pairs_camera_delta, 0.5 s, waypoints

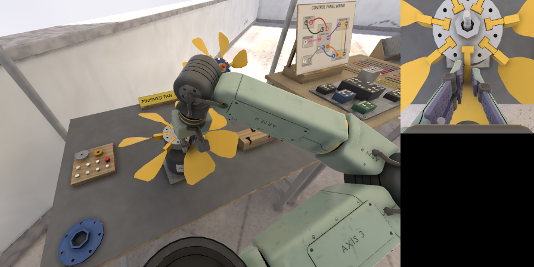R -39 29 496, -14 48 86, 92 -27 30, 13. Base. Camera 559, 0 -73 -69

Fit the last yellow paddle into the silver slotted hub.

position x=+1 y=+8 z=+7 rotation rx=+0.6 ry=-0.1 rz=-0.5 grip=-6 | base forward=+0 left=+0 turn_left=+0.0
